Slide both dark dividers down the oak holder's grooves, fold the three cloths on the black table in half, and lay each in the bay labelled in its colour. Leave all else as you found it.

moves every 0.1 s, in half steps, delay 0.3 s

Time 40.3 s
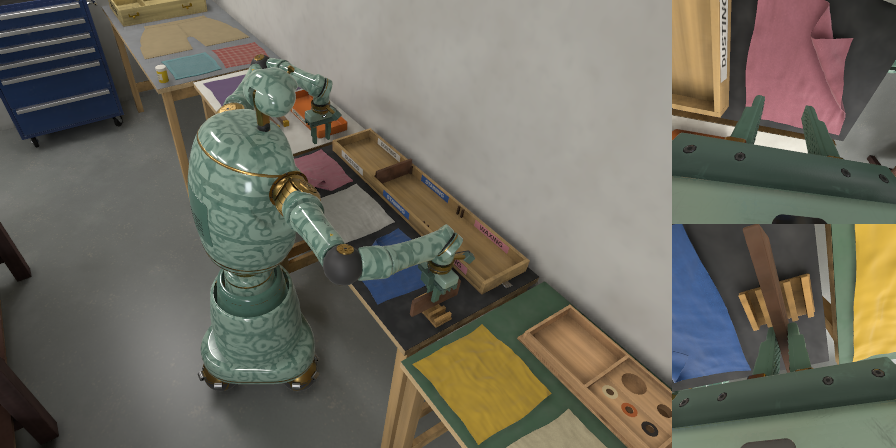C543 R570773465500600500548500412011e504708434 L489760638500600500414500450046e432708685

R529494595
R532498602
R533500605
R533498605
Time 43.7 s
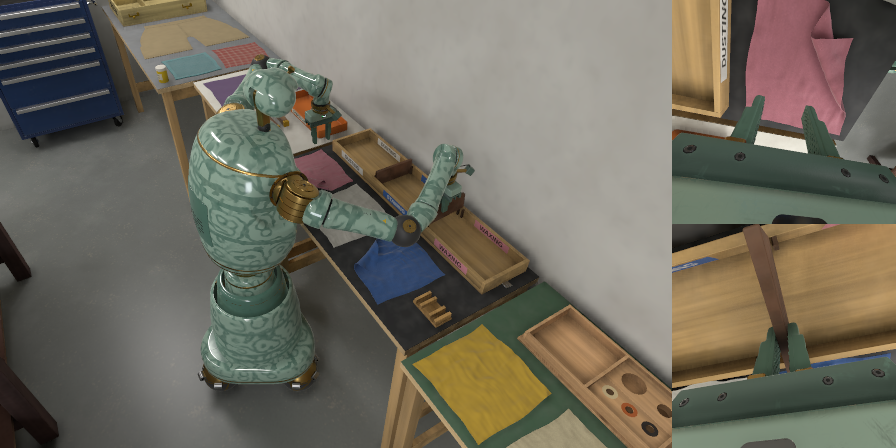C543 R591774557507600505550501414011e549742497 L489760638500600500414500450046e432708685

R502524501497500503500
R502528501
R502524501
R500518500500500500500
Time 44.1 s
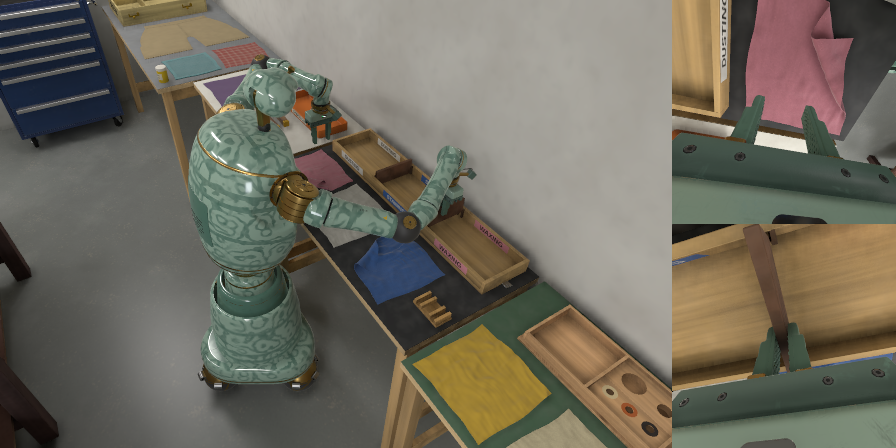C543 R592779557500600501550501414011e549743501 L489760638500600500414500450046e432708685

R500512500
hold
hold
hold
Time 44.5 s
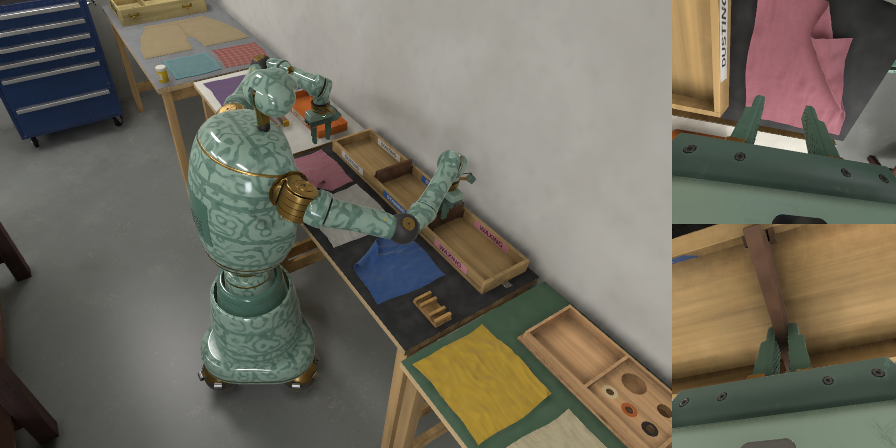C543 R592782557500600500550500414011e549744501 L488759638500600500414500450046e432708685

R500514500500500500535
hold
hold
hold
R498494499500500500500
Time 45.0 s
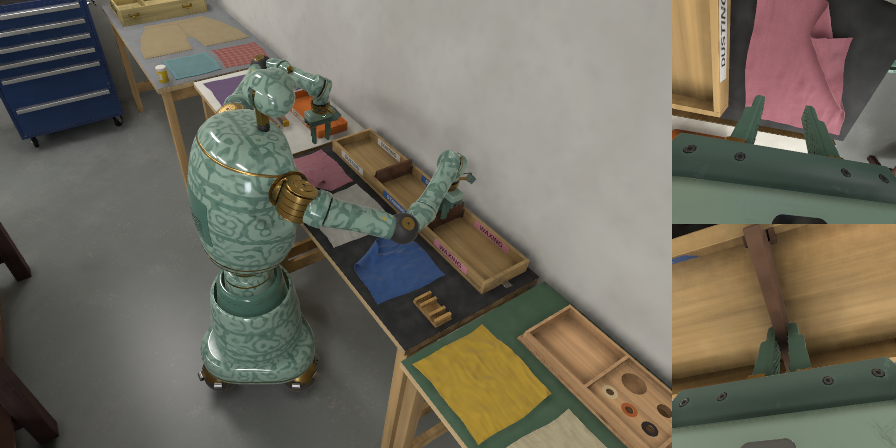C543 R592784558499600500550500414038e549746502 L488760638500600500414500450046e432708685

R500486500 L499500496
R500476500 L501502490
R499456498 L503504482
R496442499 L505506476
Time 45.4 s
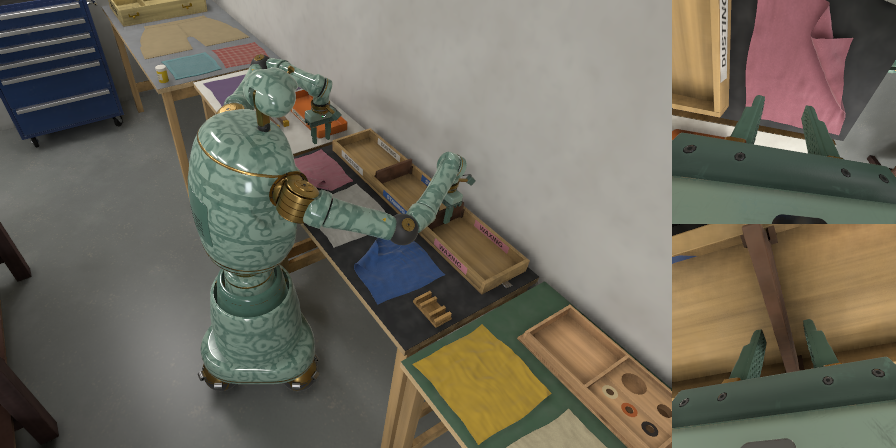C543 R592784558499600500550500414046e549745502 L489760638500600500414500450046e432708685

R490444499500494500500 L504508472
R480454498500486500500 L504508472
R464472496500476500500 L504508470
R452486495499470502500 L506508471
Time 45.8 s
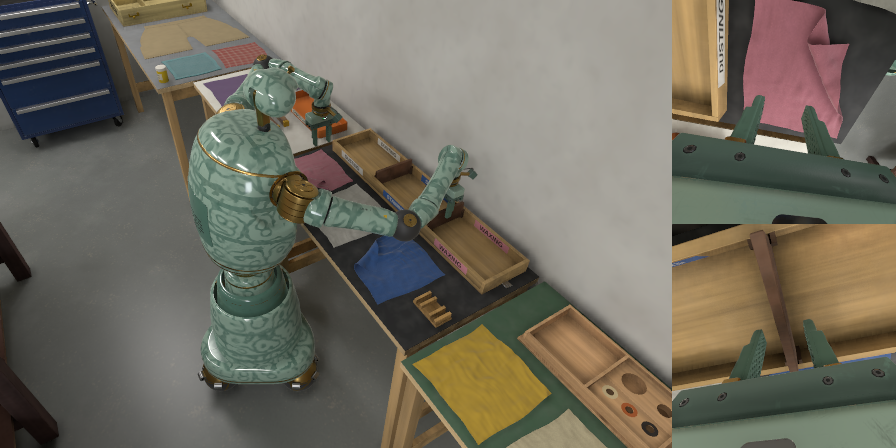C543 R592774558500600500551500414046e551738501 L489761634500600500414500450046e436708684

R445500495499466502500 L506508471
R443504495499464502500 L504508470
R441504494499462502500 L504508470
R441502494499462502500 L504508470
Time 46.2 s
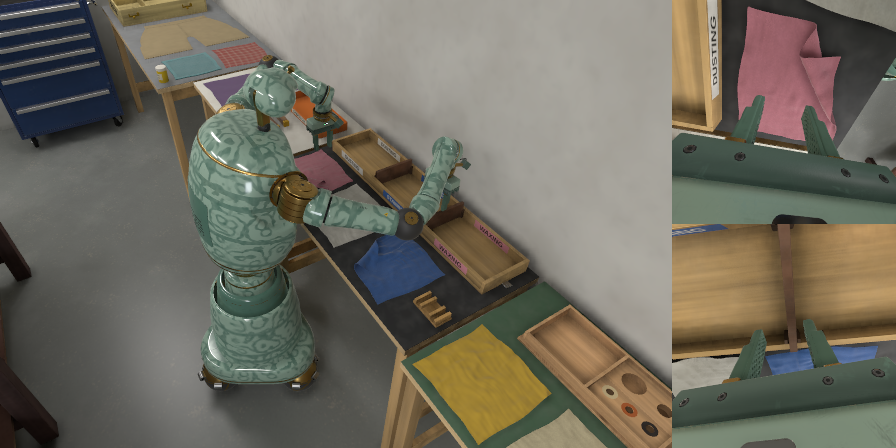C543 R584769557500600500565500424046e550737495 L491763628500600500414500450046e442707682

R441502494499462502500 L504508470
R441504494501462502500e494498476 L504508470
R441504494502462501500e496492476 L506508471
R441502494500464500500e497496481 L506508471
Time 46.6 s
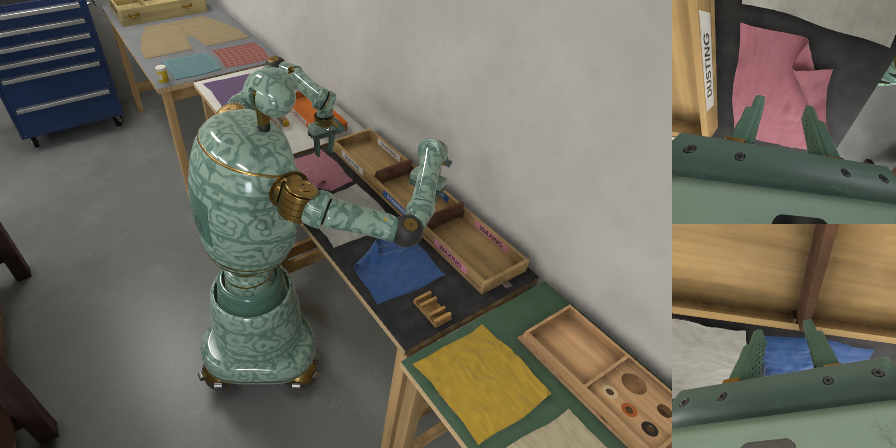C543 R572770556500600500583500445046e549738490 L492765622500600500414500450046e447707679

R441502496499464502500 L504508470
R443502496499464502500 L504508470
R443502495499462502500 L504508470
R443502495500462500500 L506508471
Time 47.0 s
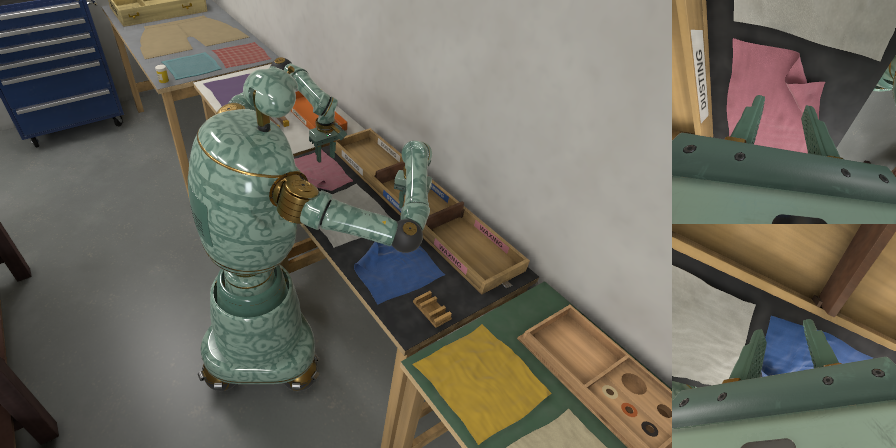C543 R560771554500600500595500469046e549738486 L493767616500600500414500450046e453707676

R443502495500464500500e498496491 L506508471
R443502495499464502500e499494496 L504508470
R441502494499462502500 L504508470
R441502494499462502500 L504508470
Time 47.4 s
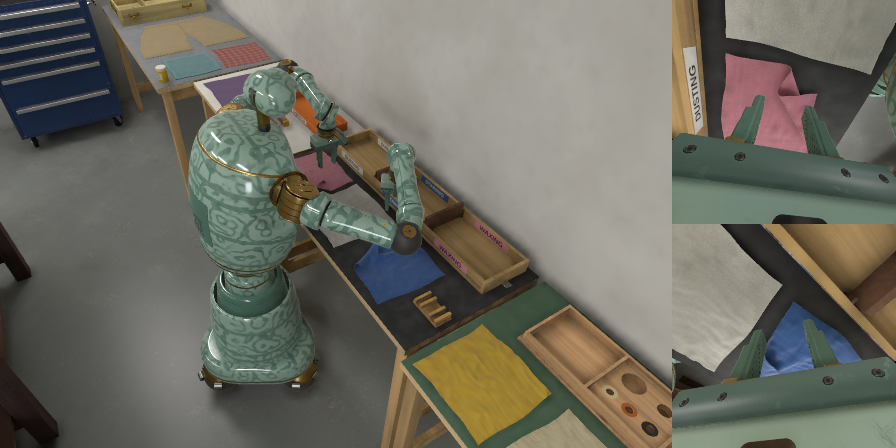C543 R548771553500600500600500496046e548738484 L494768609500600500414500450046e459708673

R443502495500464500500 L506508471
R443502495500464500500 L506508471
R445502495499466502500 L506508472
R449502496499468502500e504496507 L503506474
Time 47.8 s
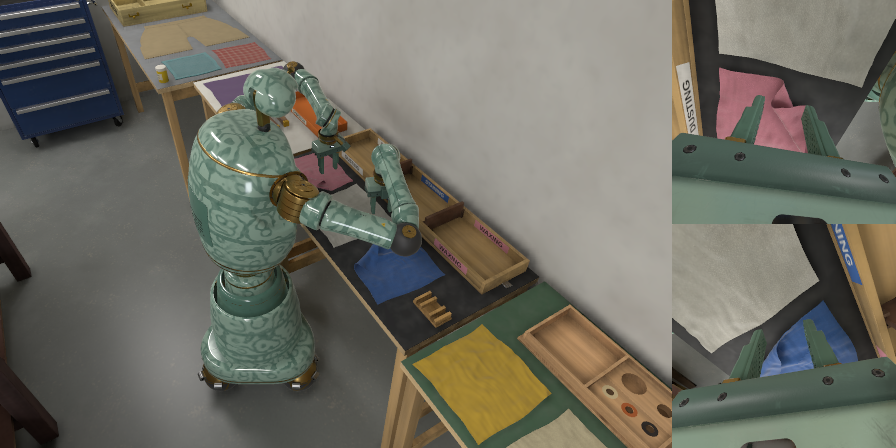C543 R536772552500600500597500523046e548738484 L495770603500600500414500450046e465708668

R461502497499476502500 L502504480
R476500497500484500500 L501502488
R488498499 L502502494
hold
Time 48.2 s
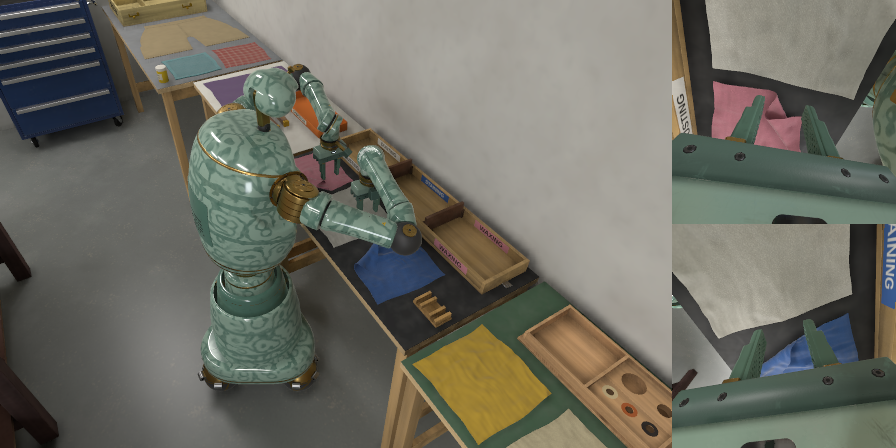C543 R525773551500600500589500546046e548738486 L497772597500600500414500450046e469708664

hold
hold
R501514498 L501512498
R501532498500498500500 L502530494
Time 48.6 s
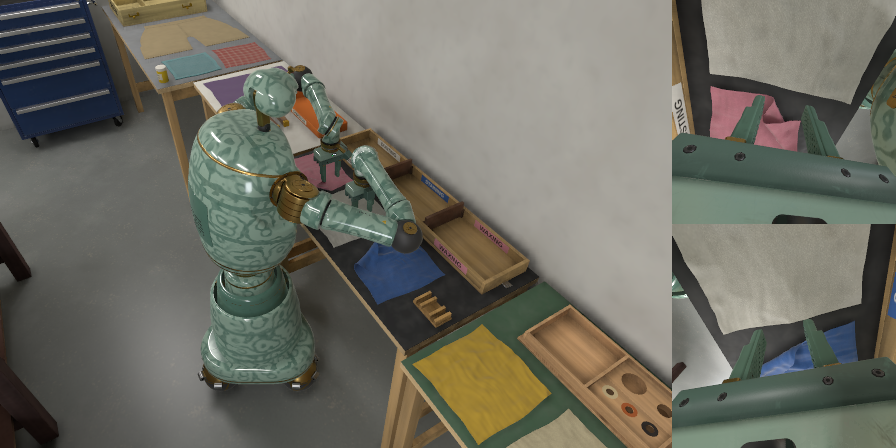C543 R523772551500600500587500550046e549738486 L497772596500600500414500450046e469709664

R503552497 L503552490500498500500
R505568495502498501500 L505568489
R505572495502498501500 L505572489500498500500e516562486
R505566495500498500500 L505568489
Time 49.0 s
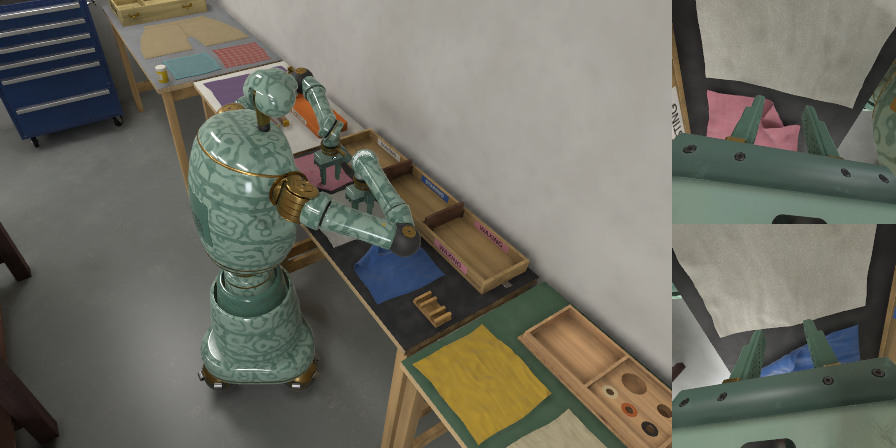C543 R524779551500600500586500551046e547743485 L497779595500600500414500449046e471713663

R502550499e474548491 L504552495
R500536500e479536494 L501536498
R498522499 L499522498
R499514498 L498514499
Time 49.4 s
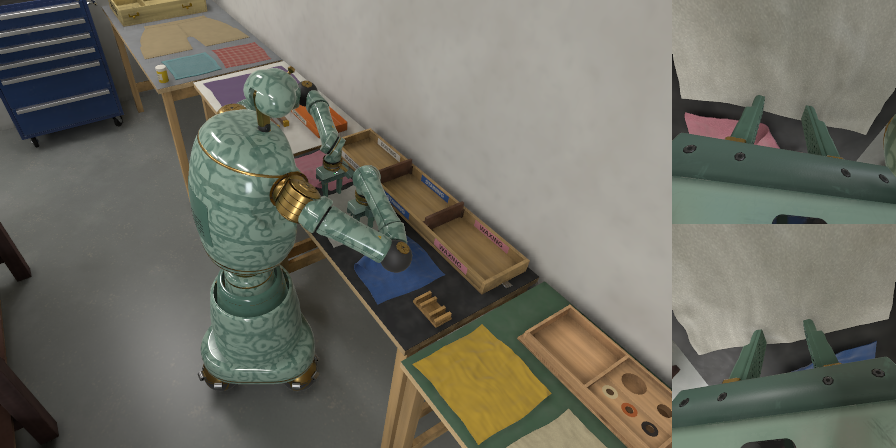C543 R525792550499600500586501552046e543752482 L499791593500600500414500448046e473722661

hold
hold
R499512498 L500510500
R499510498 L500508500
R499508498 L500506500
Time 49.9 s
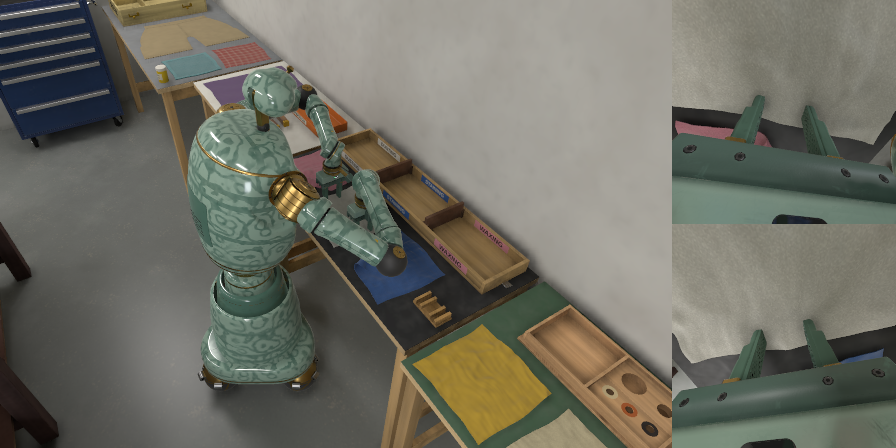C543 R525794550500600500586500552046e540756481 L499794593500600500414500448046e473726661

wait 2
R500508500500500500490 L500506500500500500490
R500508500500500500490 L502506501500500500490
R502508501500500500490 L502506501500500500490
R502508499500500500490 L502506501500500500490
R502508499500500500490 L502506501500500500490
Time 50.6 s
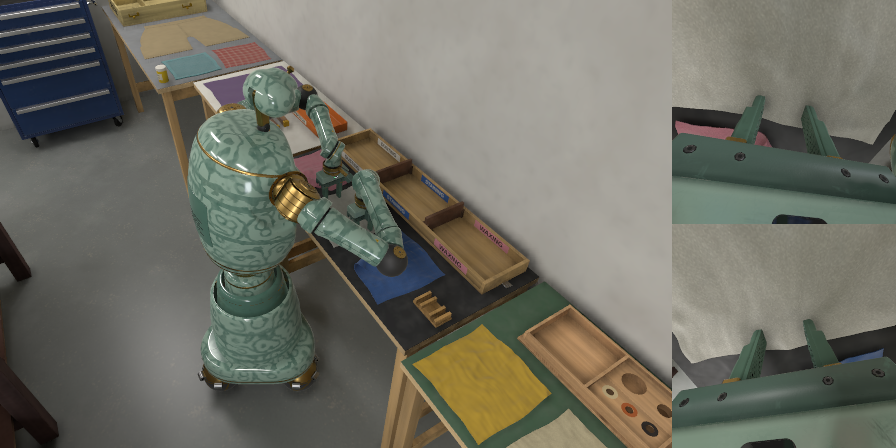C543 R525794550500600500586500552037e540756481 L499794593500600500414500448037e474726661

R502508499500500500490 L502506501500500500490
R502508501500500500490 L500506500500500500490
R502508501500500500490 L500506500500500500491
R502508501500500500495 L500506500500500500492
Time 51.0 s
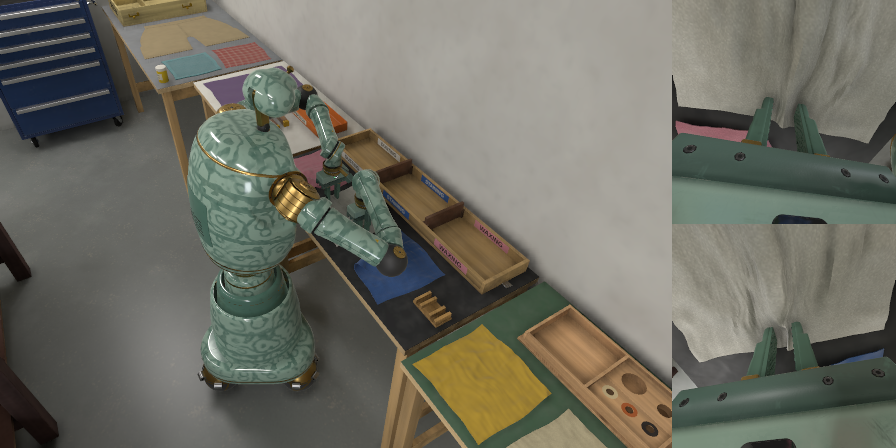C543 R525794550500600500586500552019e540756481 L499794593500600500414500448018e474726661

R502508501500500500495 L501506502500500500495
R501508498
hold
hold
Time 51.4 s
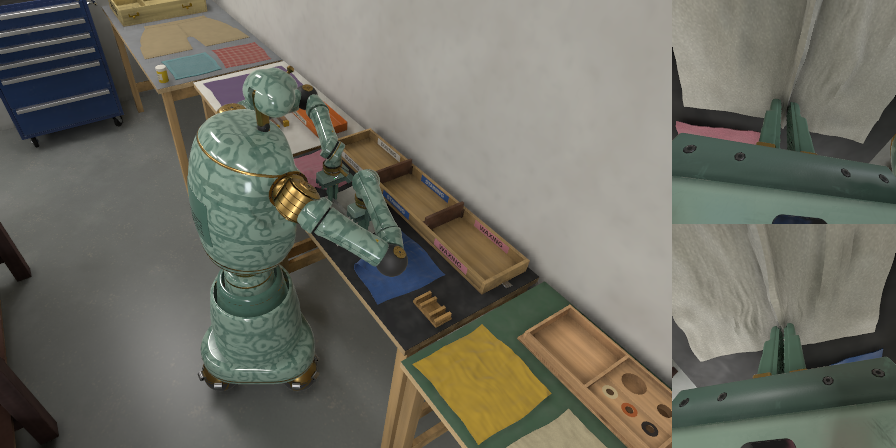C543 R525794550500600500586500552004e540756481 L499794593500600500414500448009e474726661

R501502498 L501500502
R501494498 L501492502
R501478498 L501476502
R501460498 L499458502
R502446501 L499444502
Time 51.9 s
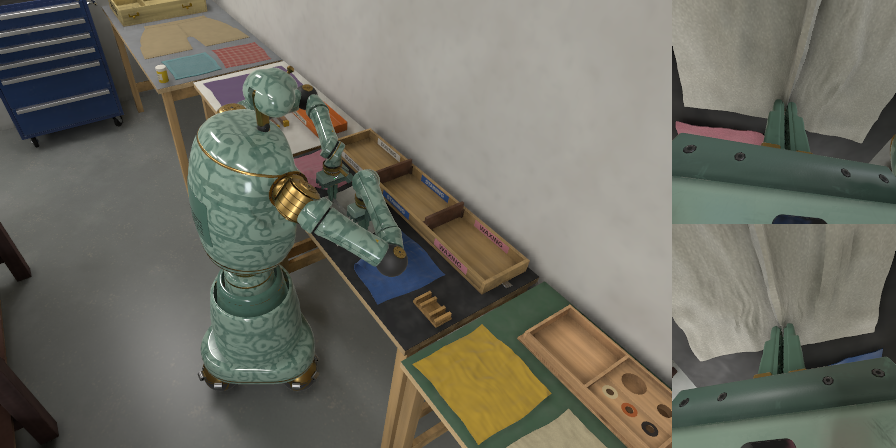C543 R525794550500600500586500552003e541756481 L499794593500600500414500448003e474725661

R503438503 L501436504
R505430505501500498500 L504430509
R507426510e523444521 L506426514501500498500
R510422517501502496500e522442527 L508422523503502497500
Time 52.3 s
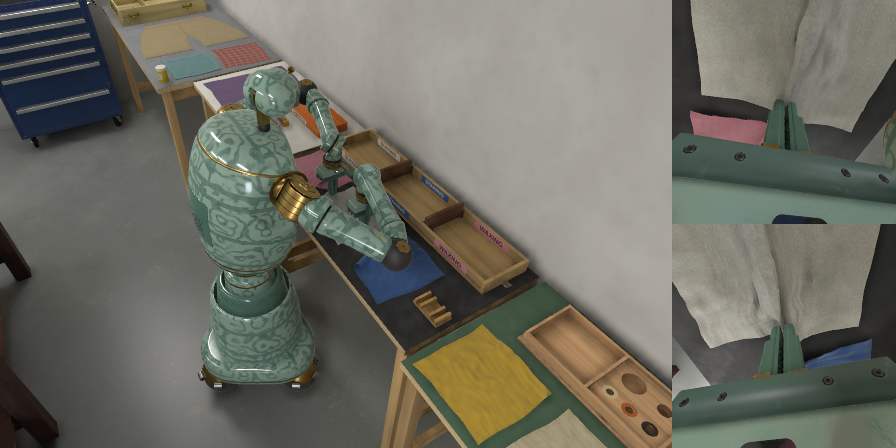C543 R526785550500600500586500552003e545747482 L499785594501600500414501448003e473717661

R511422526501504496500e523430529 L510422530503502497500
R513428537504502495500e519424536 L513426541504502495500
R515434550504502493500e518438549 L514434556504502493500
R517442567505502491500e513450564 L514442570506502493500
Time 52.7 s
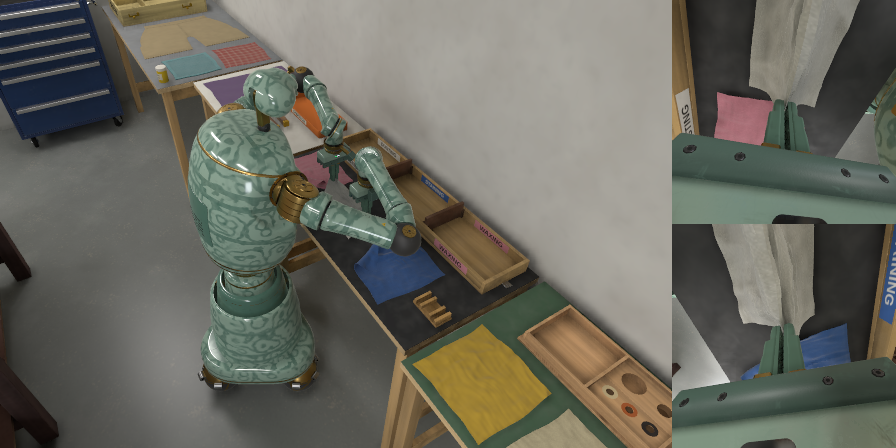C543 R527772552502600501586498551003e548738486 L501771597502600501414502449003e470708663

R517452580505502491500e510460577 L514454583506500493500
R516462590505500491500e504468584 L514460591507500491500
R517468596505500489500e500478589 L514466599507500490500
R520468601506500487500e492466587 L517470602507500490500
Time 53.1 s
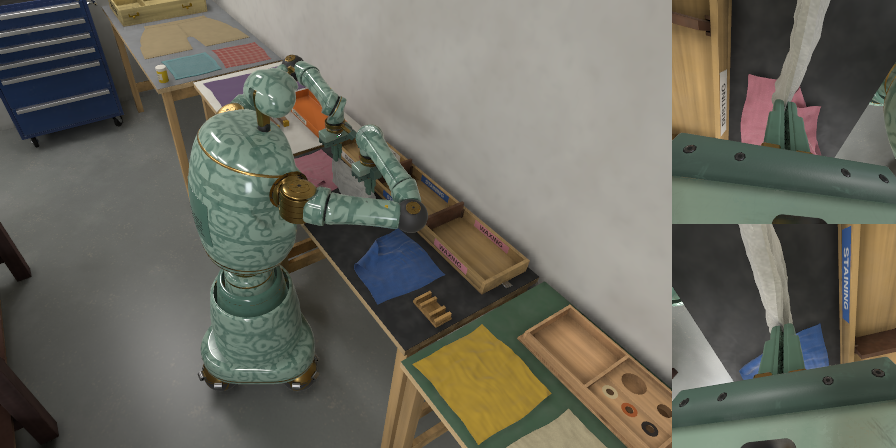C543 R530756565507600505586492550003e552722500 L504756610507600504413508451003e459699670

R522472600506500487500 L518474600507500490500
R529476597508500488500 L524476598509500490500
R534484595508500488500 L529484595509498490500
R541492590508500488500 L538490594507498490500e479530517
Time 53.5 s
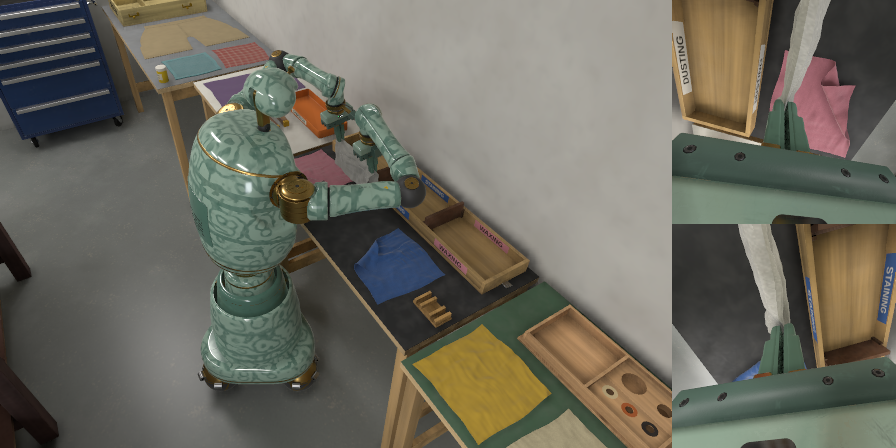C543 R533750583513599507586485549003e552718514 L507750627514599507414515451003e449700677

R546496588508500488500 L545494591508500488500
R552498587508500486500 L548498588510500488500
R555498584508500486500e468534570 L551500587510500488500
R552502581508500486500 L549500584510498488500
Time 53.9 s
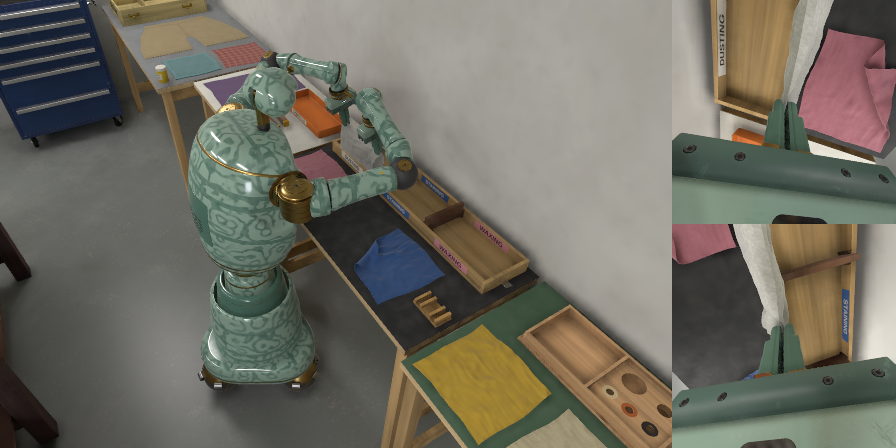C543 R540746605521597512584476549003e547717534 L515745650522597511416525452003e441706682

R551502579506500485500 L549500584510498488500
R547502569506500487500 L542500574508500488500
R538502556505500489500 L535502560507500490500
R529500539505500491500 L524500542
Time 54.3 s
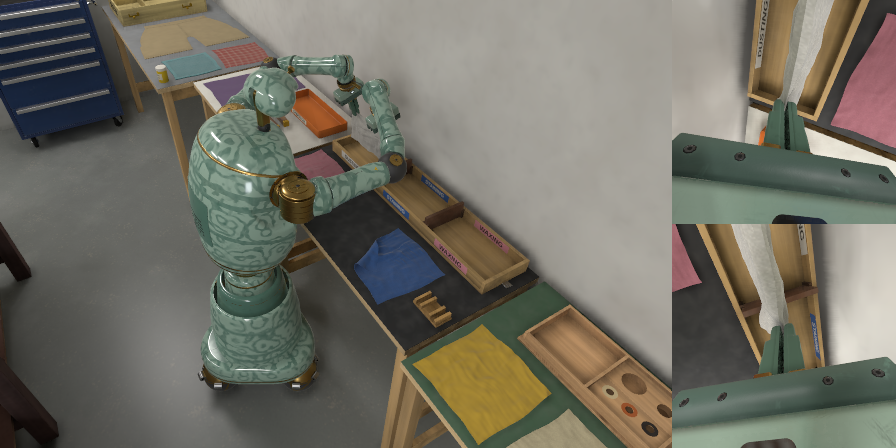C543 R551745623528594517582467547003e539723548 L525745667529594517418534453003e442711682

R521500522 L515500527505498495500
R512500510502502494500 L508500515
R506502502501502496500 L503502505502500499500
hold
